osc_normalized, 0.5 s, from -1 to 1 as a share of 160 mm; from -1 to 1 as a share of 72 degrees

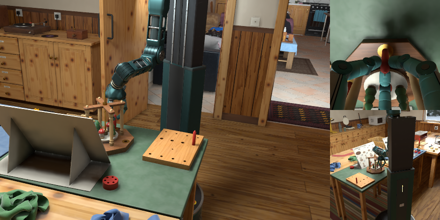R 364 46 868, 5 3 -100, -2 100 3, 14, tips 0 -15 152, 13 8 152, -13 8 151. Base. Camera 1148 1248 1502, -62 -68 -38, -75 66 5

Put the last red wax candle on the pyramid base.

[0.002, 0.001, 0.003, 0.000, 0.000, 0.000, 0.67, 0.000, -0.033, 0.006, 0.023, 0.013, 0.006, -0.024, 0.013, 0.006, 0.000, 0.000, 0.000]
